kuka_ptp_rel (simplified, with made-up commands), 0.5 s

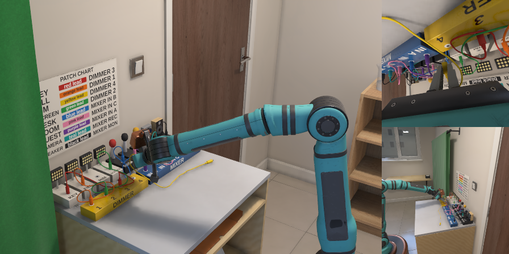R joints -46 6 107 -58 40 80, 673 464 100, 79 3 -61, -5 100 0, 12. Camera -710 1126 949, 76 -50 -41, -54 -84 2

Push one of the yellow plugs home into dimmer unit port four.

PTP_REL {A1 -1.11, A2 1.74, A3 0.68, A4 -4.69, A5 1.92, A6 6.90}
GRIP(0.0)
